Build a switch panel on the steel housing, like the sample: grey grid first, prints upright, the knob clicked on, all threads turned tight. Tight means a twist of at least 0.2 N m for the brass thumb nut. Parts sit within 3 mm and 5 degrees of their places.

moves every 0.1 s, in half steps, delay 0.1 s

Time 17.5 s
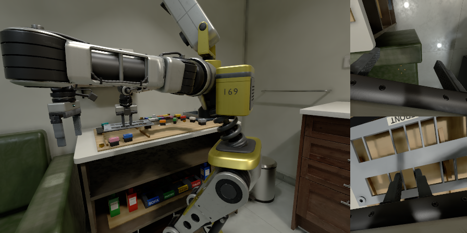C510 R428550468489596524591500542027e493488496 L408539378500600500517500402110e445485317

R576484579501528498500
R580490580501530498500
R580490580500528500500
R579490582500528500500
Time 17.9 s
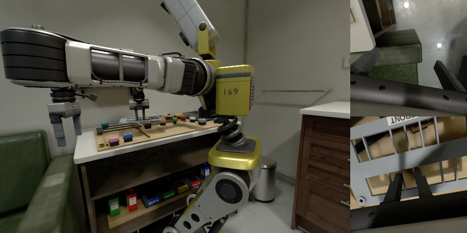C510 R446545487495597526598500520027e506485512 L408539379500600500517500402110e445485317

R579490582501528498500
R578490579501528498500
R578490579501528498500e582490542
R578490579501530498500
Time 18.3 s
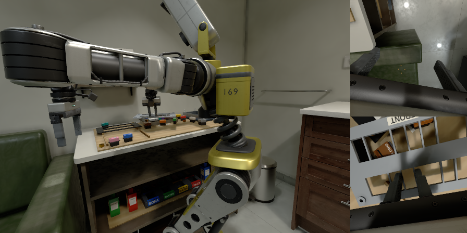C510 R463543504500597526600500499027e523484525 L408539379500600500517500402110e445485317

R578492579501530498500
R578494579500528500500
R578494579500528500500
R578492578501528498500
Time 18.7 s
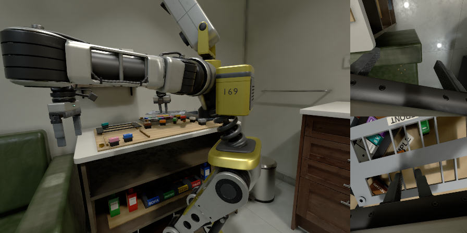C510 R480542522506597525597500477027e542483532 L408539379500600500517500402110e445485317

R578492578501528498500
R576494579500528500500
R578494579502528501500
R578494579503528499500
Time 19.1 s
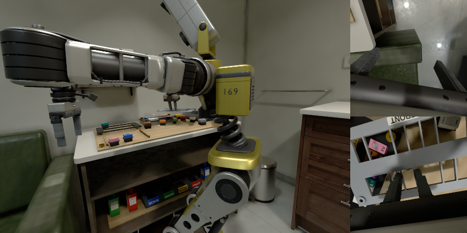C510 R497540539511597523590500457027e561485534 L408539379500600500517500402110e445485317

R576494579501528498500
R576494579500528500500
R578496579500528500500
R578496578501528498500
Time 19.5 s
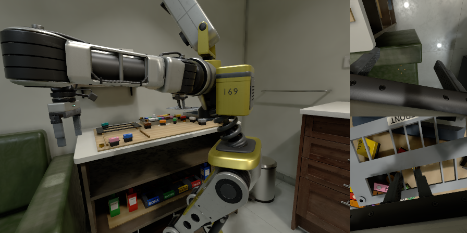C510 R514539556515597520579500439027e575487532 L408539379500600500517500402110e445485316

R577498577501528498500
R577498577503528499500
R575502576503528499500
R568512571500524500500
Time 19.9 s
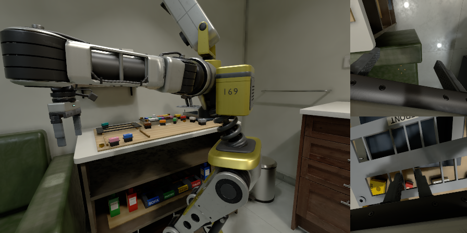C510 R531539573520597517565500424027e583489530 L408539379500600500517500402110e445485317

R557522560500520500500
R537526537503514499500
R514522514
R503512503
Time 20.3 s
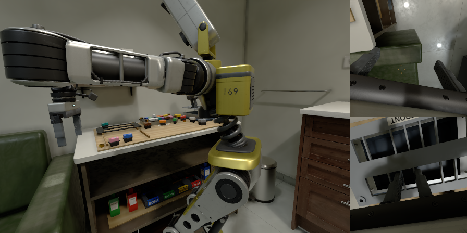C510 R541544584522597514554500416027e585490530 L408539379500600500517500402110e445485317

R500504500500500500500
hold
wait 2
R498500499
R498504499
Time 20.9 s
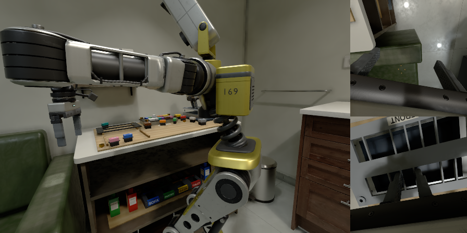C510 R542545584522597514554500416027e585490530 L408539379500600500517500402110e445485317

R497508501
R497510501
R498510499
R500510500
